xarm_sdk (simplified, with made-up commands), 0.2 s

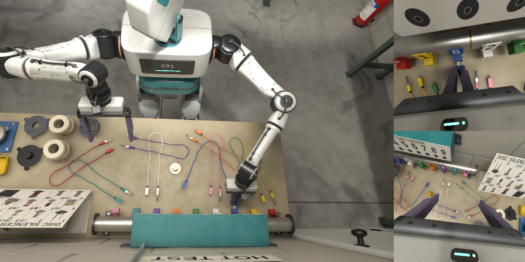R 416 -196 377, 44 1 -90, 2 -100 0, 128. L 638 312 68, 44 -1 -90, -2 -100 0, 12. Base. Camera 671 28 1214, -32 9 -94, 2 100 9
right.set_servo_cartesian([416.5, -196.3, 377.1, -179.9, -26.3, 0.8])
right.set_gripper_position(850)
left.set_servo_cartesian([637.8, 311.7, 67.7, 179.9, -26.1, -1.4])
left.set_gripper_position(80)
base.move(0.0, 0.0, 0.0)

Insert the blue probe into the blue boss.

right.set_servo_cartesian([415.1, -196.6, 377.2, -179.9, -26.4, 0.8])
left.set_servo_cartesian([643.7, 310.9, 67.7, 180.0, -25.6, -1.5])
left.set_gripper_position(18)
base.move(-0.1, 0.0, 0.0)
